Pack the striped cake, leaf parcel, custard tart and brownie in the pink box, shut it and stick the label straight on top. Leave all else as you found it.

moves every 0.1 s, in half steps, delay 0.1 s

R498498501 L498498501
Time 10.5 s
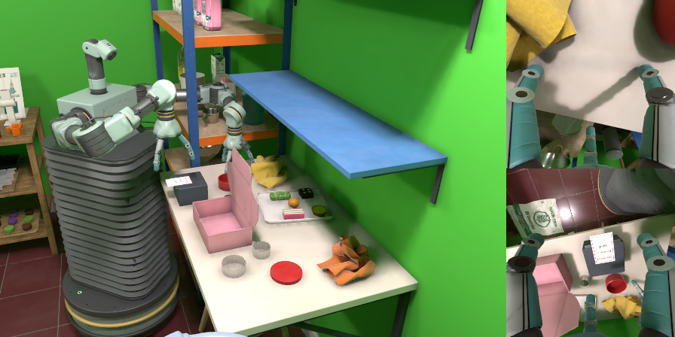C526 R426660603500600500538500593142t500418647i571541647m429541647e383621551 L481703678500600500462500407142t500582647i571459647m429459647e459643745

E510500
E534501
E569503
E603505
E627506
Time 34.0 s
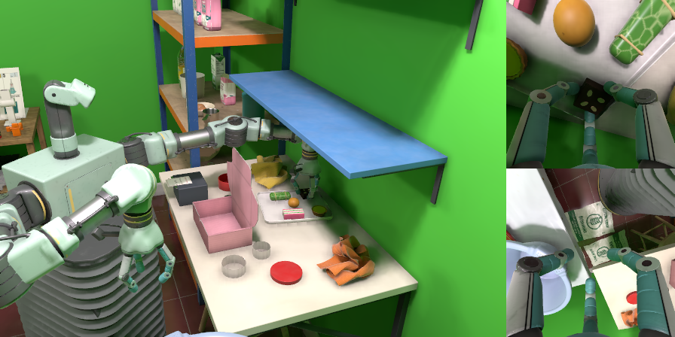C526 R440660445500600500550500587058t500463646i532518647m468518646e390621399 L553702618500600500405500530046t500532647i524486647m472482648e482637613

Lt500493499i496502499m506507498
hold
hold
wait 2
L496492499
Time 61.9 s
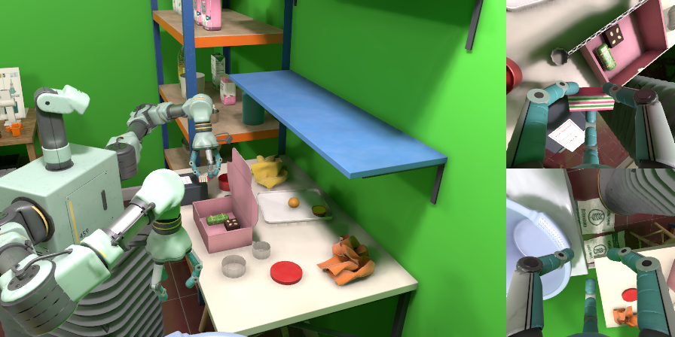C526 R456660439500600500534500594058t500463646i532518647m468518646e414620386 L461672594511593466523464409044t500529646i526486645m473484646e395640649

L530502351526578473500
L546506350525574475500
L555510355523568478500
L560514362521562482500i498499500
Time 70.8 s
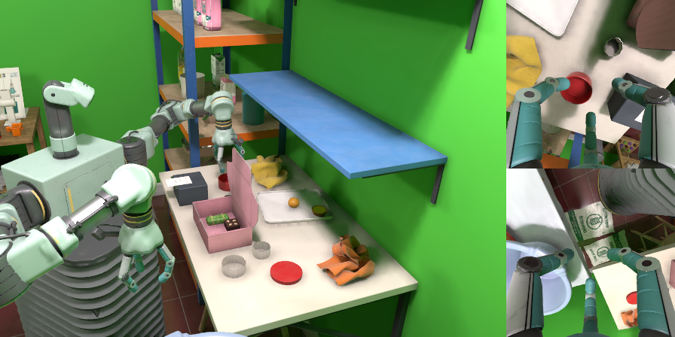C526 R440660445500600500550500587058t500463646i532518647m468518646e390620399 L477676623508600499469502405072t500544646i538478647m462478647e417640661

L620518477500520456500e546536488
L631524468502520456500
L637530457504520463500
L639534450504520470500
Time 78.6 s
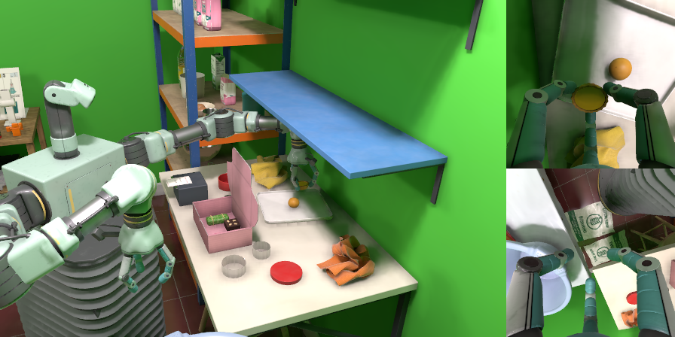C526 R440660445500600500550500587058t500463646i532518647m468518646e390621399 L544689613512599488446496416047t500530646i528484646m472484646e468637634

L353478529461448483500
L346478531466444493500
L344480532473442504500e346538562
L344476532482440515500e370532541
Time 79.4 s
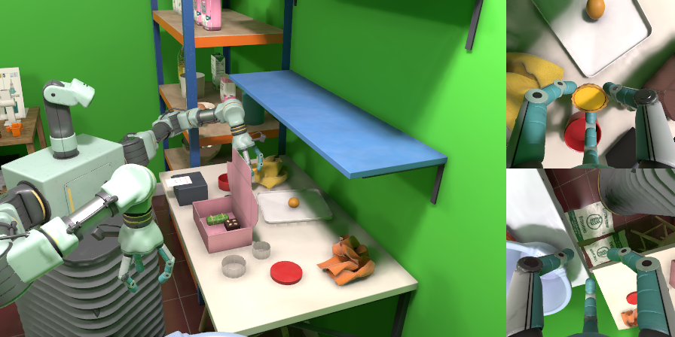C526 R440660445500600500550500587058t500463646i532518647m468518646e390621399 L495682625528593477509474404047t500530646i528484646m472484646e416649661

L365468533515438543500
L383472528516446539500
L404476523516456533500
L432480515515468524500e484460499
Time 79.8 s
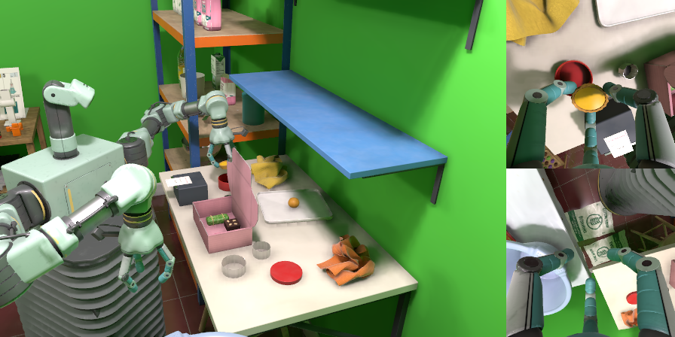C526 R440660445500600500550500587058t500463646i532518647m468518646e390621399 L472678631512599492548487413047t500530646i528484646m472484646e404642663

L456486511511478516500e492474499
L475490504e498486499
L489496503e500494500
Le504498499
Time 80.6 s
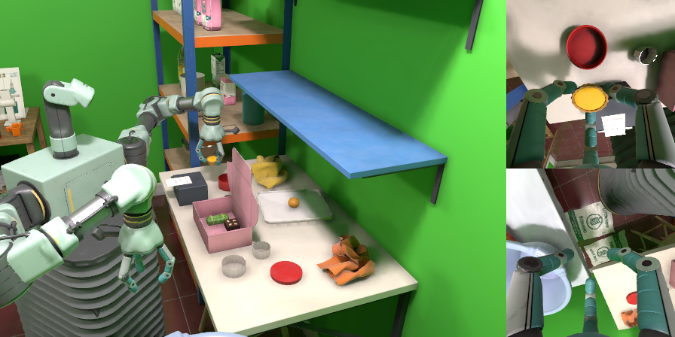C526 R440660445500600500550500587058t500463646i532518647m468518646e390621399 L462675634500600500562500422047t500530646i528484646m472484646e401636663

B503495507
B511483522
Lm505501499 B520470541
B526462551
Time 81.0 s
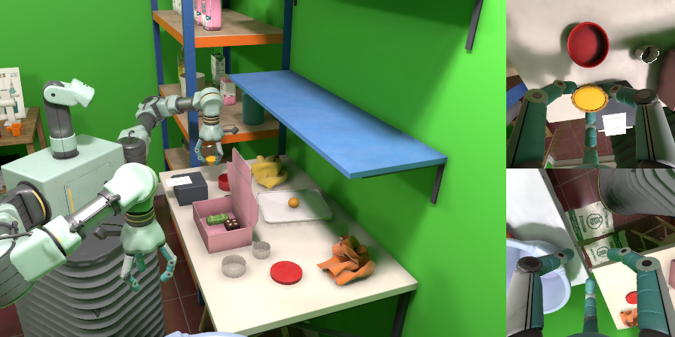C526 R441659445500600500549500587058t500463646i532518647m468518646e393621397 L461676634500600499563500422047t500530646i528484646m472484646e398636661

L499492487503500499500 B525463550
B519472537
B509486519
Lm504502499
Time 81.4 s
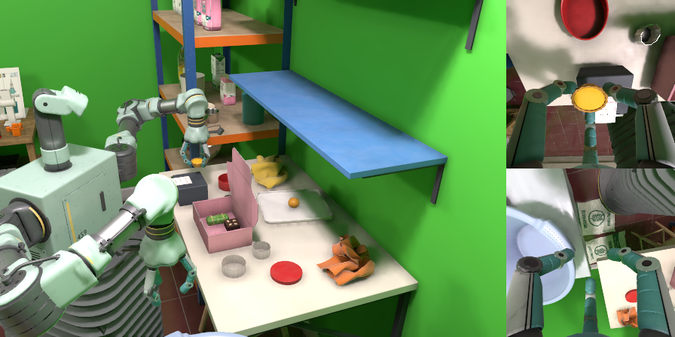C526 R454661435500600501536499593058t500463646i532518647m468518646e411621385 L447674626500600501573501432047t500529646i528484646m472483646e383636647

hold
hold
hold
hold
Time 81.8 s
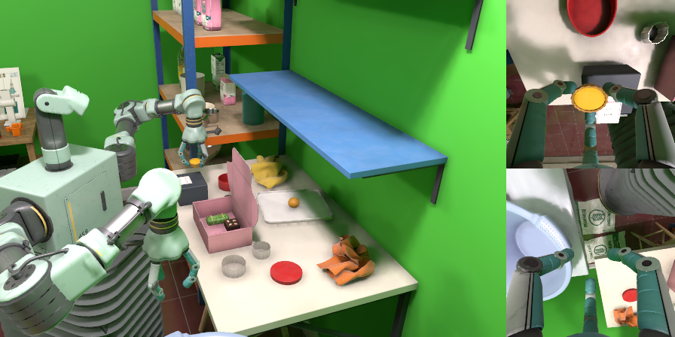C526 R454659439500600499535501594058t500463646i532518647m468518646e413620385 L446676629500600500574499433047t500529646i528484646m472483646e381636646

hold
hold
hold
hold
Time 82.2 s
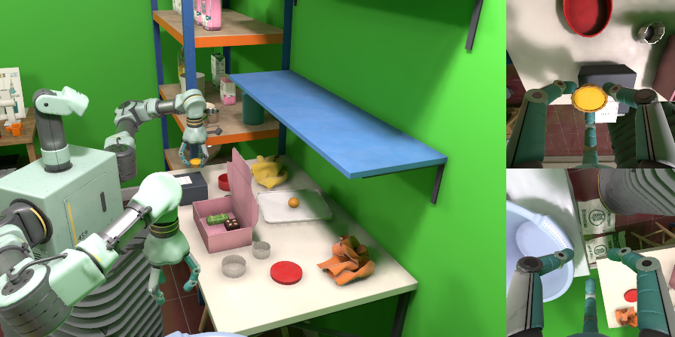C526 R455660437500600500535500594058t500463646i532518647m468518646e413621385 L447675627500600500574500432047t500529646i528484646m472483646e382636646

hold
hold
hold
L498496495500498500500
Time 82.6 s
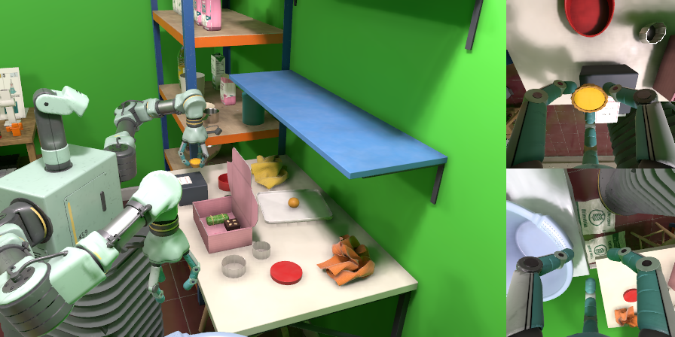C526 R455660437500600500535500594058t500463646i532518647m468518646e413621385 L446675628500600500574500433047t500529646i528484646m472483646e381636646

L501498489500496500500
L505498473500488500500m503503499
L512498452499480502500
L519498424500468504500
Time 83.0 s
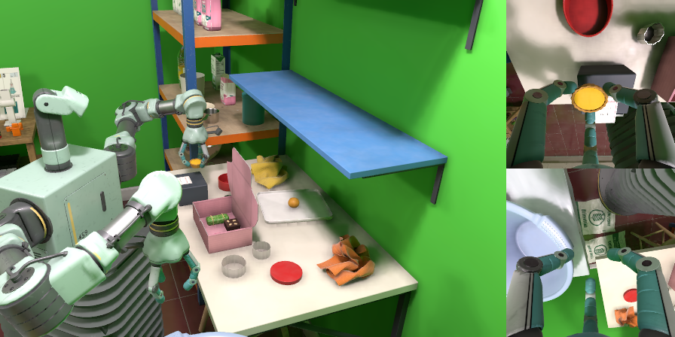C526 R455660437500600500535500594058t500463646i532518647m468518646e413621385 L447675626500600500575500434047t500529646i528484646m472483646e383637647

L528498399500458504500
L536498376502448505500
L539500360502442505500
L541500352501438507500
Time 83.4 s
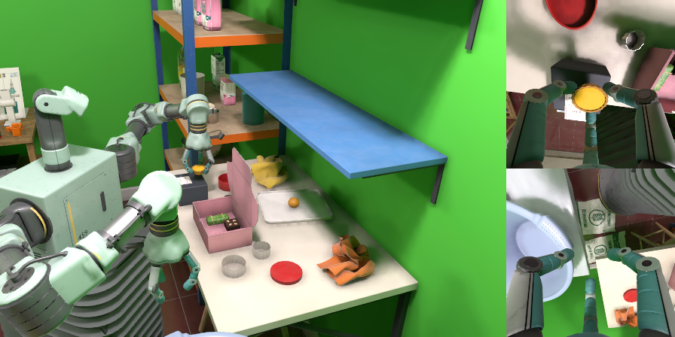C526 R455660437500600500535500594058t500463646i532518647m468518646e413621385 L451676611498600500588502453047t500529646i528484646m472484646e397639648

L541502350499436506500
L541502350499434506500i495502499m504501500
L538506350500434504500
L538508355502436505500
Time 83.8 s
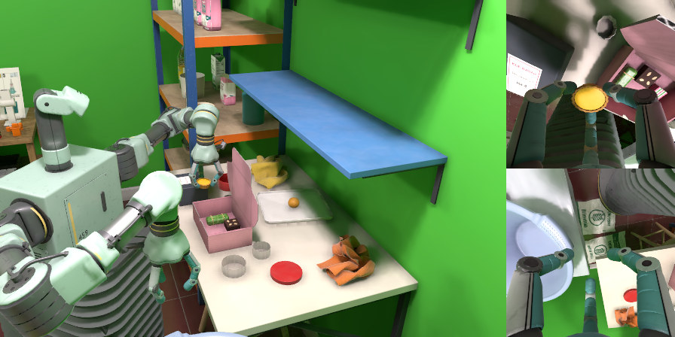C526 R455660437500600500535500594058t500463646i532518647m468518646e413621385 L459676586494600499599506487047t500529646i528484646m472484646e427640642

L532512366502440505500
L527516388500450504500
L520520414498460504500
L514520444499474502500m505502498
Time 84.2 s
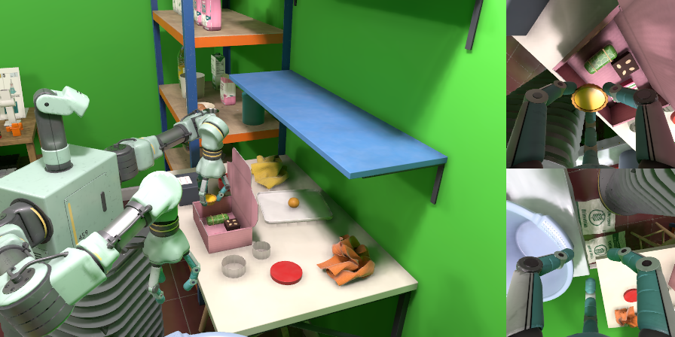C526 R455660437500600500535500594058t500463646i532518647m468518646e413621385 L465679563491600498597509522047t500529646i527484646m472484647e452638629

L506516467499484502500
L501510485
hold
hold
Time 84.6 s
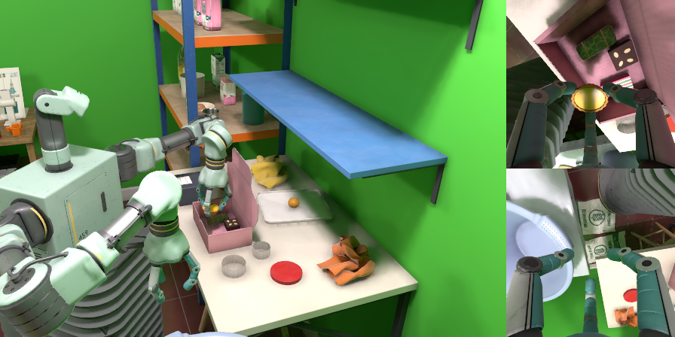C526 R455660437500600500535500594058t500463646i532518647m468518646e413621385 L467682555490599497594511533046t500529646i527484646m472484646e458640623

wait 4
L499496502
hold
hold
hold
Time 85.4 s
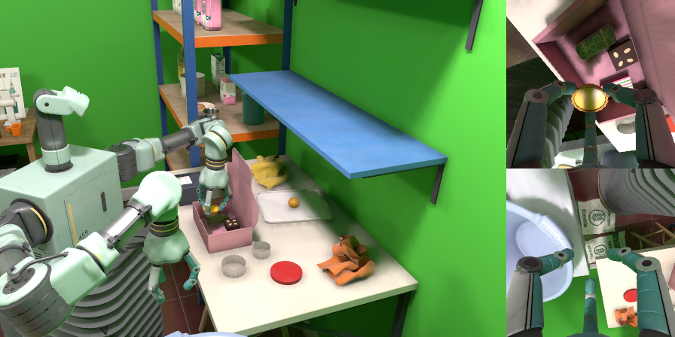C526 R455660437500600500535500594058t500463646i532518647m468518646e413621385 L467682555490599496594511533046t500529646i527484646m472484646e458640624

L496510498
L496528498
L496554500
L496574500
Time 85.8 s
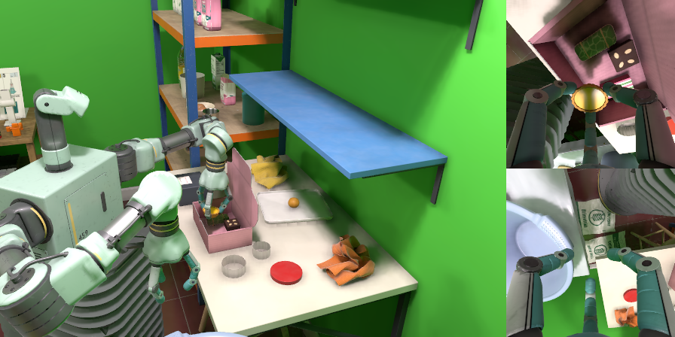C526 R455660437500600500535500594058t500463646i532518647m468518646e413621385 L467685555490599496594511534046t500529646i527484646m472484646e458641624

L496580500499500502500
L496576500
L496556500
L496536498t500498499i497502499m503501499
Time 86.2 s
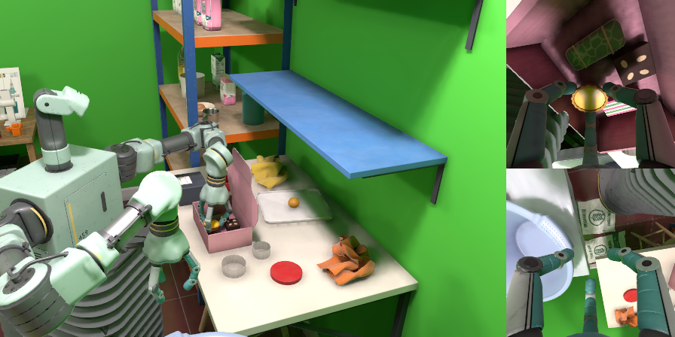C526 R455660437500600500535500594058t500463646i532518647m468518646e413621385 L467699555489599496593512534046t500529646i527484646m472484646e456646625

L496516498t500499500i499501500m501500500
Lt500501500i501500500m499500500
Lt500502500i502499500m498499500
L498496499t500504500i503498500m497498500
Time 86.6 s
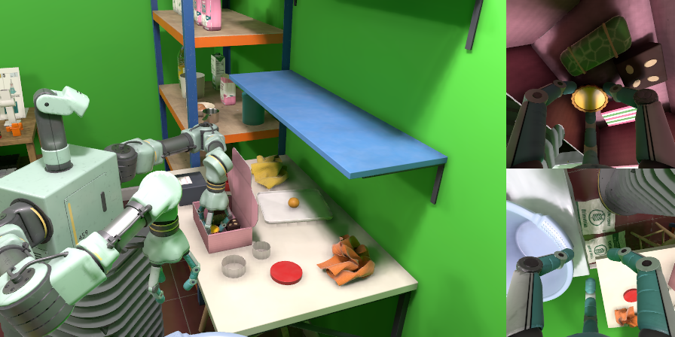C526 R455660437500600500535500594058t500463646i532518647m468518646e413621385 L466702555489599496594512533049t500530646i529484646m471483646e456648625

Lt500505500i504497500m496498500
Lt500506500i504498500m496498500
Li502499500m498499500
hold
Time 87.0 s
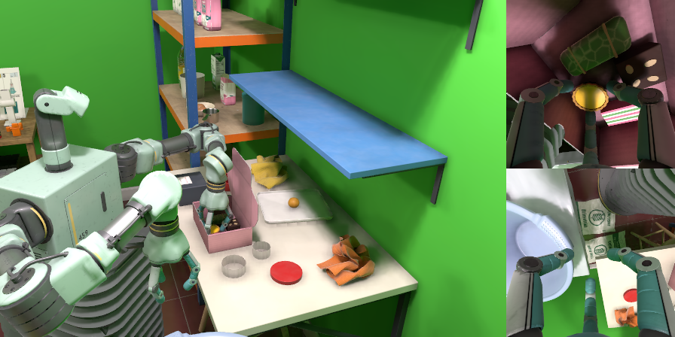C526 R455660437500600500535500594058t500463646i532518647m468518646e413621385 L466702555489599496594512534059t500536646i533481646m467481646e456648625

hold
Lt500501500
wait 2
L498492499
L498486499
L498470499
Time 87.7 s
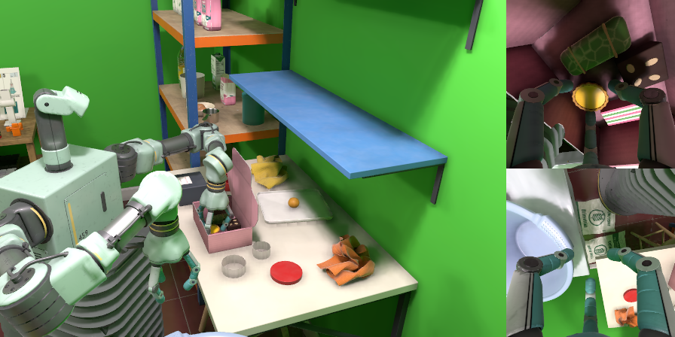C526 R455660437500600500535500594058t500463646i532518647m468518646e413621385 L466702555489599496594511534060t500538646i533481646m467481646e456648625

L496454498
L496430500
L493412501
L488396505
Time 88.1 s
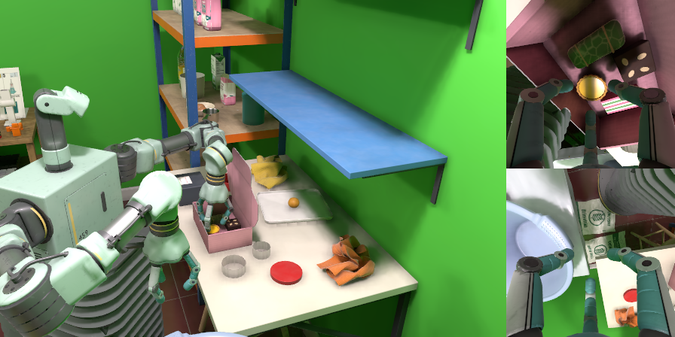C526 R455660437500600500535500594058t500463646i532518647m468518646e413621385 L466694555489599496594511534061t500538646i533481646m467481646e456646625

L480388508
L463392514
L447406520
L437430521t500497500i495503499m504502500
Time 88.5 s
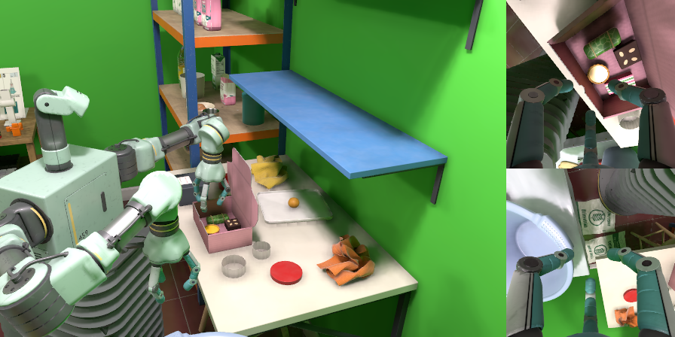C526 R455660437500600500535500594058t500463646i532518647m468518646e413621385 L463676557490599496594511534061t500538646i533481646m467481646e457639625

L439450518t500499500i499501500m501501500
L453470512t500497500i496502500m504502500
L468482506t500500501i502499500m499500500
Lt500501500i502499500
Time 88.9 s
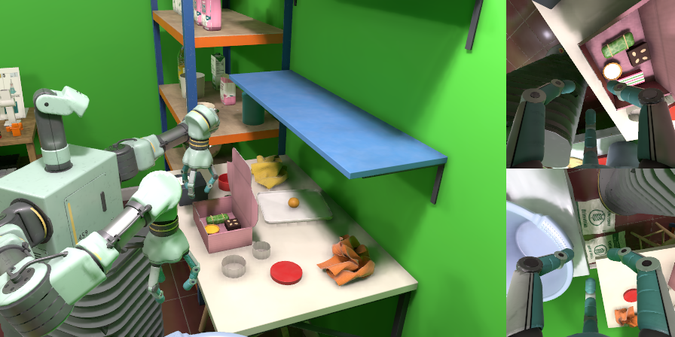C526 R455660437500600500535500594058t500463646i532518647m468518646e413621385 L454668560490599496594511534054t500536646i530483646m470482646e454635627

L491496500t500501500
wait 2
L498496499
R497490501e502492501 L498488499e500486500
R497476501e502478501 L498474499e500472500
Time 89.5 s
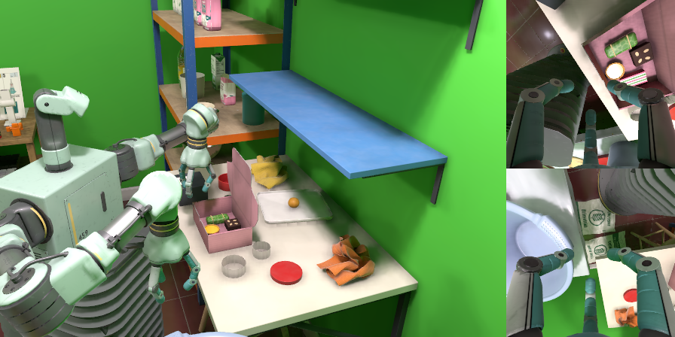C526 R455660437500600500535500594058t500463646i532518647m468518646e413621385 L452667560489599496594511533058t500537647i532481646m468482646e453635627

R498456499e502460501 L496458498e500456500
R496442498e502446501 L496442498e501446498
R496430498e501438503 L496430498e505440496
R496434498e501440503 L498434499e505442496
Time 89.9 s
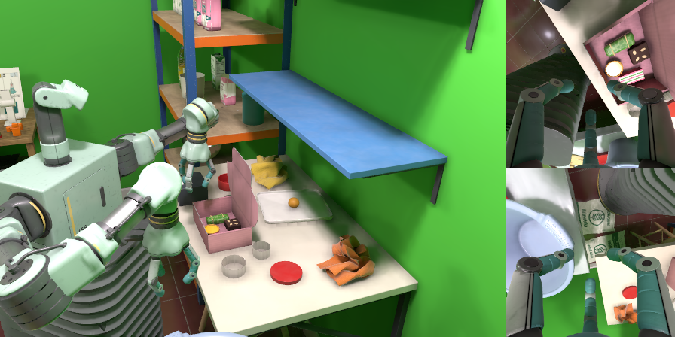C526 R455654437500600500535500594058t500463646i532518647m468518646e413615385 L452661560489599496593511534058t500537647i532481646m468482646e453629627

R496438498e501444503 L498438499e504446497
R498450499e502452501 L498450499e503452499
R498450499e502452501 L496448498e503450499
R497450501e502450501 L496448498e503450499
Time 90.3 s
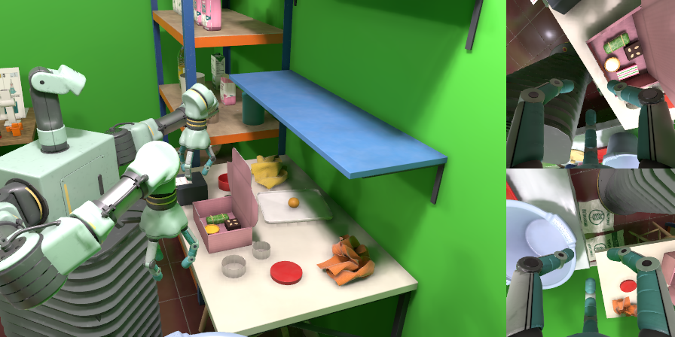C526 R455643437500600500535500594058t500463646i532518647m468518646e412605385 L452651560489599496594511534058t500537647i532481646m468482646e453619627

R496448500e502450501 L496448500e501450498
R496450500e502452501 L496450500e501452498
R496460498e503462499 L496460500e499458502
Re503476499 Le500470500
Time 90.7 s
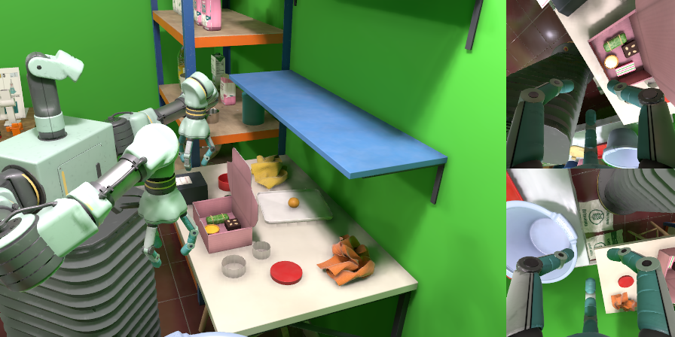C526 R455635437500600500535500594058t500463646i532518647m468518646e413596385 L452642560489599496594511534058t500537647i532481646m468482646e453611627

hold
hold
hold
hold
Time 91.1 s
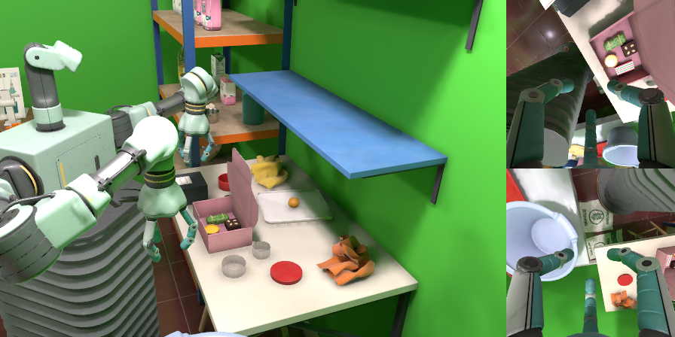C526 R455633437500600500535500594058t500463646i532518647m468518646e413593385 L452640560489599496594512534058t500537647i532481646m468482646e453607627

hold
hold
B499501505
B498502515
B497504528
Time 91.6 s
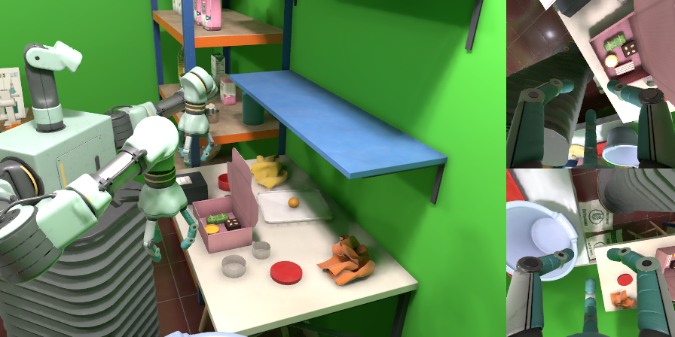C526 R455633438500600500534500594058t500463646i532518647m468518646e413593385 L452640561489599496593511534058t500537647i532481646m468482646e453607628

B496506540
B495508551
B493510561
B492511569
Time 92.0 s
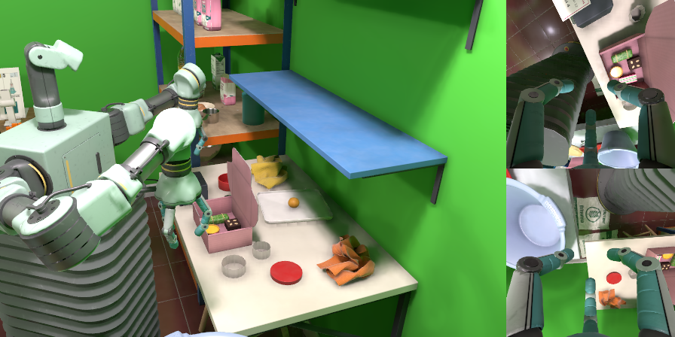C526 R462632452500600500523500597058t500463646i532518647m468518646e424593393 L444640573490599495589511545058t500537647i532481646m468482646e439607638

B491512576
B491512581
B491513585
B491513586
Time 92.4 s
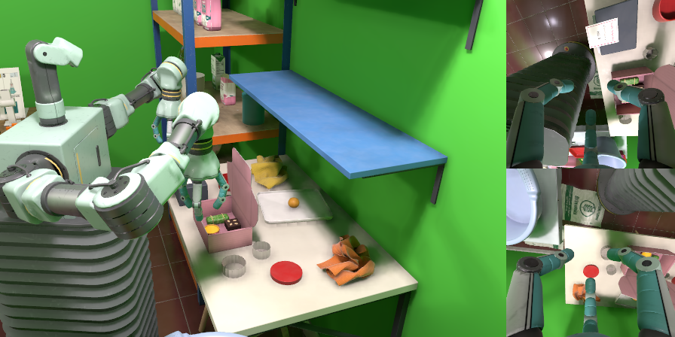C526 R470632479500600500502500600058t500463646i532518647m468518646e445593412 L427640594491599493577511563058t500537647i532481646m468482646e410607656

B490513585
B490512582
B491512577
B492511571
